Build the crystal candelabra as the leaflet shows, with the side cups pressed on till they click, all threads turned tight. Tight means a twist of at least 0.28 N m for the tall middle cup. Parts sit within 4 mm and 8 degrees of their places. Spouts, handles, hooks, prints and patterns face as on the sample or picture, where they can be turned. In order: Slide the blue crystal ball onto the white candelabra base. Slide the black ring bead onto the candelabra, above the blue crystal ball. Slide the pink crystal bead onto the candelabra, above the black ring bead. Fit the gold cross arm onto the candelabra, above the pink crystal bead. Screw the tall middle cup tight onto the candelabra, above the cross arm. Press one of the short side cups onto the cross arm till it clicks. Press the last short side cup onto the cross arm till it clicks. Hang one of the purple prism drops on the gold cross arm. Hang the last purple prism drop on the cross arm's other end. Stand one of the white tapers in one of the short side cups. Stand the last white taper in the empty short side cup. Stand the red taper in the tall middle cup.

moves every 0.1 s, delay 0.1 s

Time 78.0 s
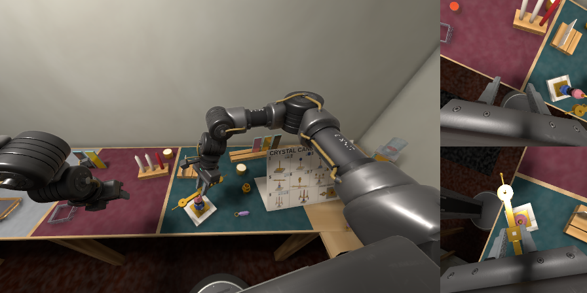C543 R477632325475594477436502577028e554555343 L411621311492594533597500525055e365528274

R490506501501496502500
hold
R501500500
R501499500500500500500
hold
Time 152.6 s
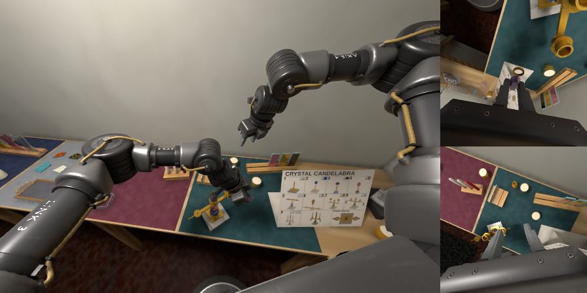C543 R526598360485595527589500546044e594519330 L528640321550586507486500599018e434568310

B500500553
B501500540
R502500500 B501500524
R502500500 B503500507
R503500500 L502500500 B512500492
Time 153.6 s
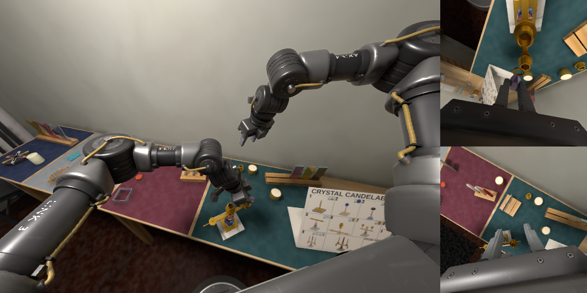C543 R526599360486595527589500546044e594519329 L528640321549587506487500599018e434568310

B537499472
B523500481
R502496492
hold
R497496493 L498497494
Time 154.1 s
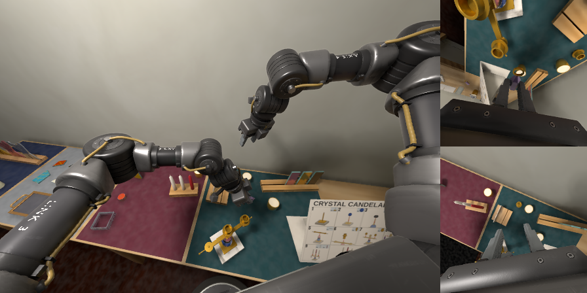C543 R526599360485595527589501546044e593519329 L528640321549587506487500599018e433568310

hold
hold
hold
hold
hold
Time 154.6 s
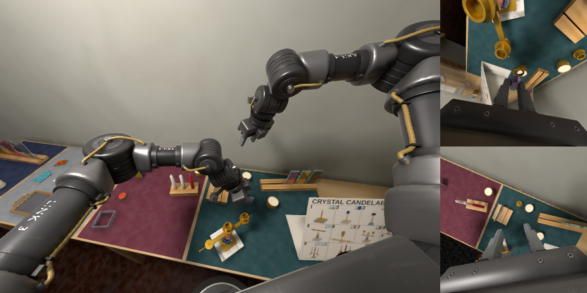C543 R526599360486595527589501546044e593519329 L528640321549587506487500599018e434568309

hold
hold
R499514506500498500510
R499530512500497500500
R499542516500496500500
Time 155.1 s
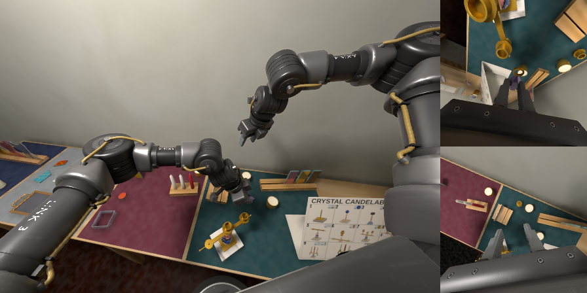C543 R526602362485595527588500547051e594523333 L528640321549587507487500599018e434568311

R497548518500494500500
R497551518500493500500
R497552518501494500500e494533510
R497552518501494500500e492532509
R497552519501494500500e492535508
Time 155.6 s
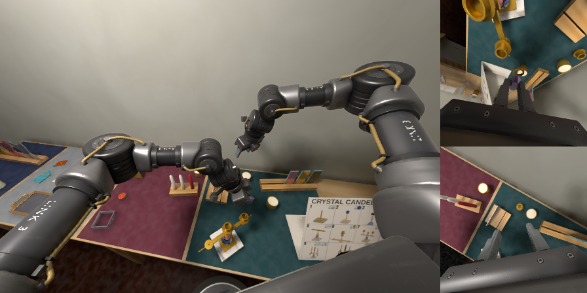C543 R524631372483595525582500557054e590541338 L528640321549587507487500599018e434568311

R498552519501494501500e490534507
R497552519501493501500e488534506
R497552519501493500500
R497552519501494500500
R497552518500494500500
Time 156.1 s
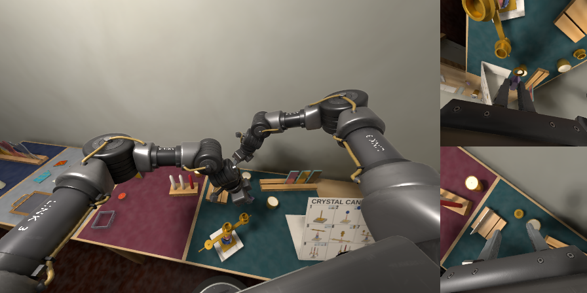C543 R523659382480595523575500566054e582560341 L528640321549587507487500599018e434568310

R497549518500494501500
R497540515501495501500
R498531511501496500500
R499516506
hold
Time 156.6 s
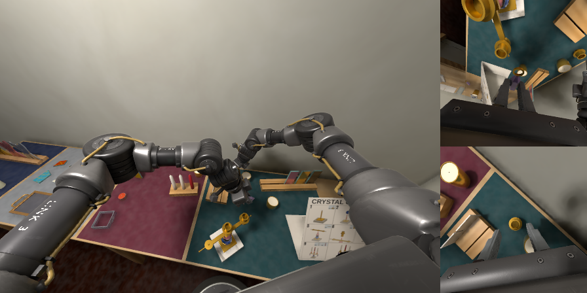C543 R521678388478595521569500572054e573574341 L528640321549587506487500599018e434568310

R500499500
hold
R500502500
R499512500
R498523500
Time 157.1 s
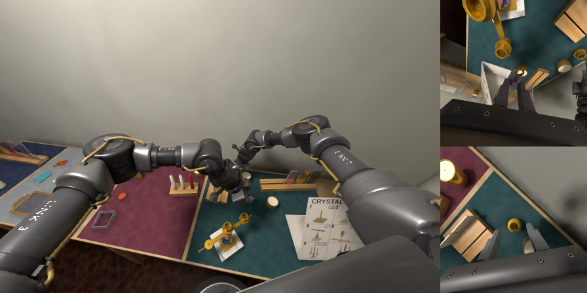C543 R522679389478595521569500572054e573575341 L528640321549587507487500599018e434568310

R497529500
R497528502
R497523502
R498516501
R499509500
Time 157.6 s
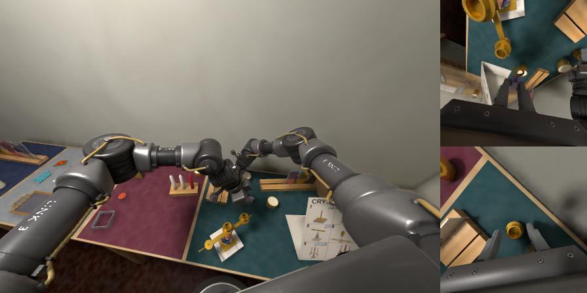C543 R520693389478595521569500572054e566586338 L528640321549587506487500599018e434568310

hold
hold
hold
R500500500500500500460
R500500500500500500460
R500500500500500500460
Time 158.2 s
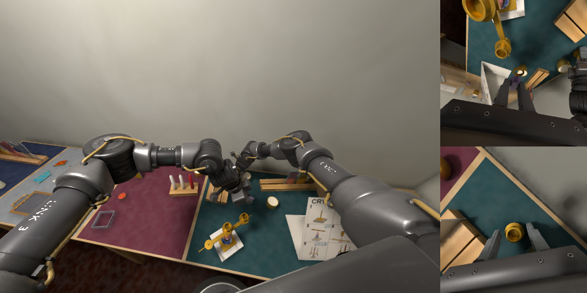C543 R520695389478595521569500572054e566587338 L528640321549587506487500599018e434568310

hold
R500499500500500500461
hold
hold
hold
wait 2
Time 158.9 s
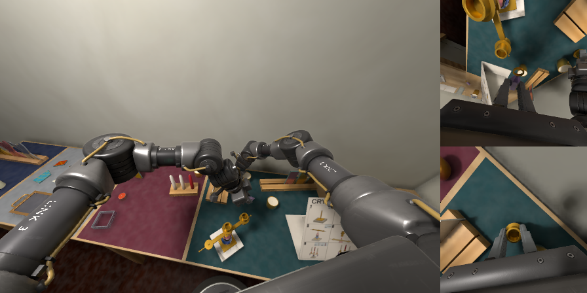C543 R520694389478595521569500572027e566587338 L528640321549587506487500599018e434568310

R499487498 L487500499500497500500
R498475495500499500500 L473500499500494500500
R495470484501496501500 L460499499500491500500
R489473470500491501500e520474505 L452499499500490500500
R486476459500488500500e515476504 L449500498500489500500
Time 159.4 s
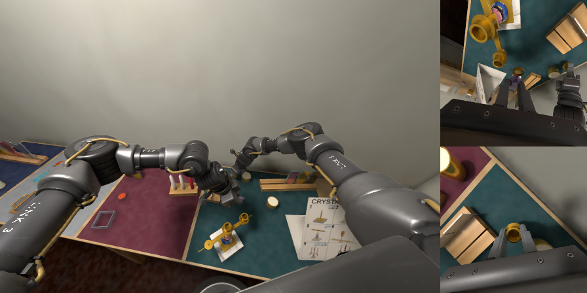C543 R518683383476595521564500576027e573577340 L513640321548587513475500597018e419569309

R483478452500486500500e514479502 L448500498500488500500
R482481448500486501500e511485501 L448500499500488500500
R480481447500485501500e504485502 L448500499499489500500
R480481449500485500500 L449500499499489500500
R479482448500485500500 L448501499500488500500e456495479
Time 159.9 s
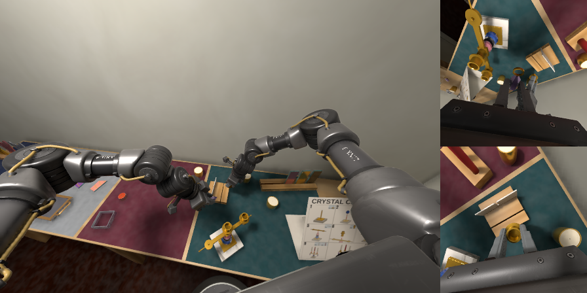C543 R507671353470594514540499592027e577567342 L483640320544587523453500588018e394569301

R479483448500485500500 L448500499500488500500e457495476
R479484447500485500500 L448500499500489500500e458498472
R479484447499485500500 L448500499500489500500e459499469
R480485448499485500500 L448500499500488500500e461496468
R480485447500485499500 L449500499500488500500
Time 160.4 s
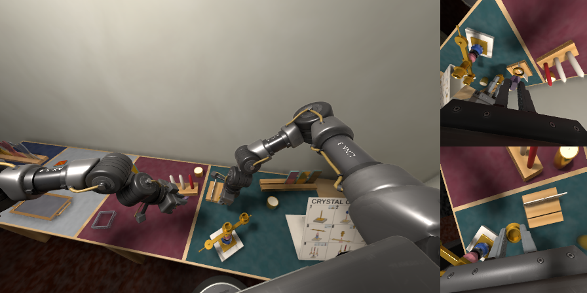C543 R497663326468594505513499599027e569563343 L455640320538586532435500576018e371567285

R481485447500485499500 L451500499500489501500
R483484446499485499500 L459500499500491501500
R485485446499486499500 L471500499500494500500
R487486447500486499500e452491496 L485500499500497500500
R489487450500487499500e451491494 L495500500
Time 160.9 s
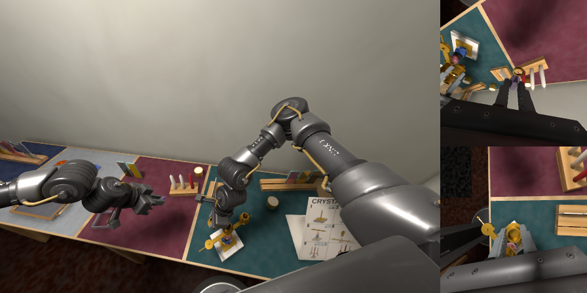C543 R489656300469595498489499599027e547560343 L439640319534587537427500568018e359566272

R493496462499491499500e464499494
R497505475499494499500
R499506488
hold
hold
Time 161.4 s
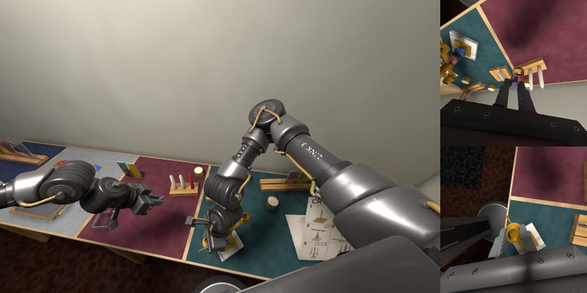C543 R487656288470595494479500598027e536561340 L439640319534587537427500568018e359566272

hold
R500504500
R501508500
R501506500
hold
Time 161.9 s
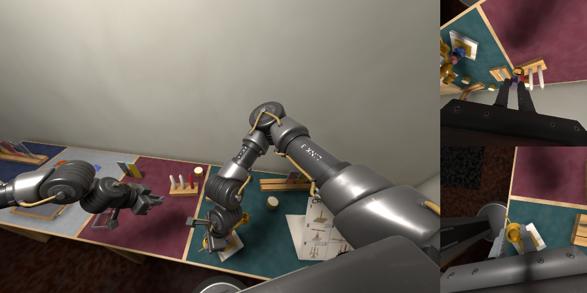C543 R487658288470595494480500598027e536563340 L439640319534587537427500568018e359566272

hold
hold
R500504500
R500507500
R500509500
R500511500
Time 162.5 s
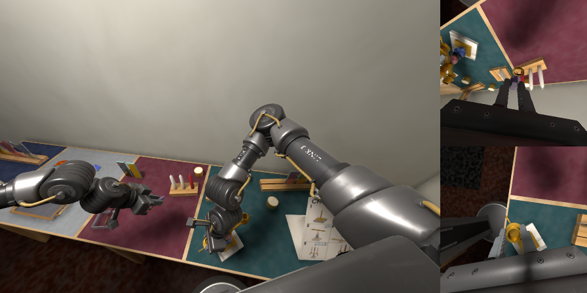C543 R487659288470595494479500598027e537565340 L439640320534587537427500568018e359566272

R500514500
R501517501
R502517501
R501517501
hold
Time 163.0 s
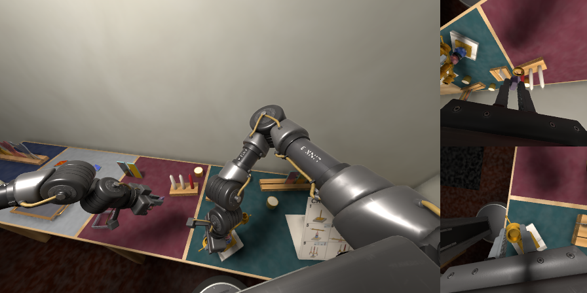C543 R487660289470595494479499598027e537565341 L439640320534587537427500568018e359567273

hold
R500500502500500500500 L500501502
hold
hold
R500501500
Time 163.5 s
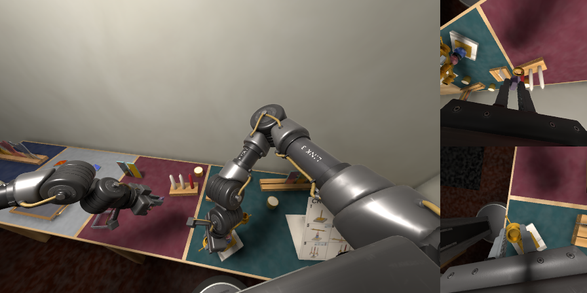C543 R487659288470595494480500598027e537565340 L439640319534587537427500568018e359566272

hold
R500500500
hold
R500499500
hold
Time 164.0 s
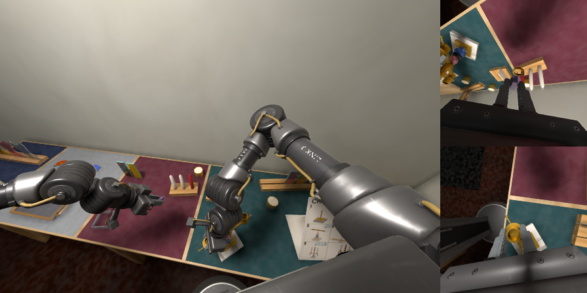C543 R487659288470595494480499598027e537565340 L439640319534587537427500568018e359566272

hold
R500500500500500500516
R500501500
L500500500
hold
